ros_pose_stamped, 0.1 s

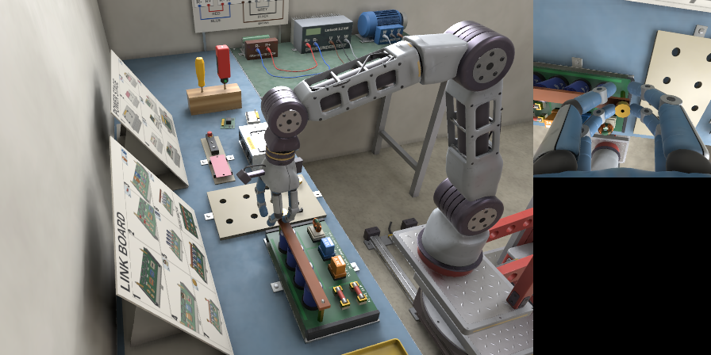R 830 -28 99, 6 2 -100, 17 -99 -1, 15, tips 18 -16 146, 18 16 147, -18 18 147, -18 -17 147. Base. Camera 1037 591 715, -23 -75 -62, -96 29 0
pose: {position: {x: 0.8301, y: -0.0281, z: 0.0986}, orientation: {x: -0.996, y: -0.083, z: -0.032, w: 0.007}}
gripper: {position: 0.0151}
thumb: {thumb_x: 0.0184, thumb_y: -0.0155, thumb_z: 0.1465}
index: {index_x: 0.0184, index_y: 0.0156, index_z: 0.1467}
middle: {middle_x: -0.0184, middle_y: 0.0178, middle_z: 0.1471}
ring: {ring_x: -0.0184, ring_y: -0.0172, ring_z: 0.1472}
base: {forward: 0.0000, left: 0.0000, turn_left: 0.000}

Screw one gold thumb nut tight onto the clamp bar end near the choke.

pose: {position: {x: 0.8289, y: -0.0365, z: 0.0986}, orientation: {x: -0.983, y: 0.177, z: -0.037, w: -0.002}}
gripper: {position: 0.0156}
thumb: {thumb_x: 0.0184, thumb_y: -0.0162, thumb_z: 0.1471}
index: {index_x: 0.0184, index_y: 0.0151, index_z: 0.1461}
middle: {middle_x: -0.0184, middle_y: 0.0070, middle_z: 0.1433}
ring: {ring_x: -0.0184, ring_y: -0.0071, ring_z: 0.1442}
